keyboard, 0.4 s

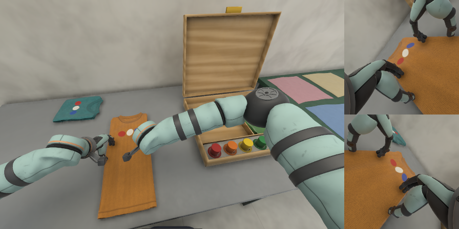R -114 474 279, 0 100 0, -43 0 90, 51, tips 13 7 105, 18 71 106, 3 71 106. L -254 475 251, 0 100 -1, -5 -1 -100, 51, tips 13 -7 105, 17 -71 105, 4 -71 105. Base. Head 0 35. Camera 507, 0 72 69, 100 0 0

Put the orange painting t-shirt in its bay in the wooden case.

R> f12 L> f12
